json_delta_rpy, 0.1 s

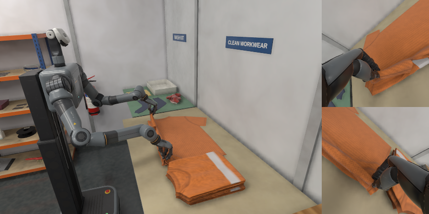R 603 -320 49, -4 0 -100, 100 6 -4, 0, tips 10 34 124, 23 42 122, 6 50 126, -13 48 121. L 614 162 131, -8 -1 -100, -100 -5 8, 0, tips 15 -39 124, 24 -53 125, 6 -52 125, -13 -48 121. Base. Camera 404 -1310 791, 18 91 -38, 98 -21 -6

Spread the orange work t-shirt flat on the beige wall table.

{"right": {"position": {"x": 5.4, "y": -0.2, "z": 0.2}}, "left": {"position": {"x": 5.5, "y": -0.1, "z": 0.2}}, "base": {"forward": -6.3, "left": 0.0, "turn_left": 0.0}}
